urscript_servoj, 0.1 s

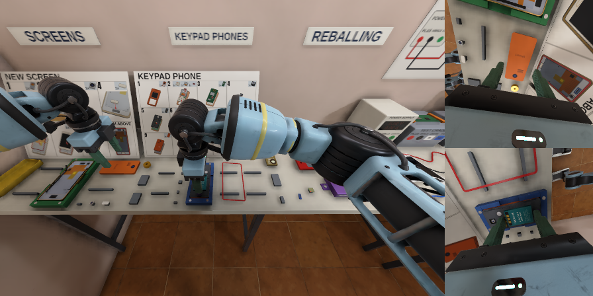R joints 114 2 -83 87 -96 96 -6, 468 68 894, 0 1 -100, -100 0 0, 60. L joints 123 58 -90 93 -88 92 -55, 544 364 915, 0 -1 -100, 100 0 0, 61. Torso joints 369. Base. Head 0 44. Camera 210 0 1274, 72 0 -70, 0 -100 0
servoj([1.9974, 0.0394, -1.4510, 1.5121, -1.6751, 1.6691, -0.1130]) # right
rq_move(116) # right
servoj([2.1427, 1.0047, -1.5713, 1.6168, -1.5386, 1.6049, -0.9536]) # left
rq_move(113) # left
set_torso([0.369])
set_base([0.000, 0.000, 0.0000])
set_head([-0.0017, 0.7685])

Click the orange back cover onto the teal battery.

servoj([2.0359, 0.0475, -1.4190, 1.5210, -1.6370, 1.7051, -0.1361]) # right
servoj([2.0933, 1.0083, -1.5822, 1.6201, -1.5685, 1.5529, -0.9552]) # left
set_base([0.000, 0.000, -0.0001])
set_head([-0.0031, 0.7682])
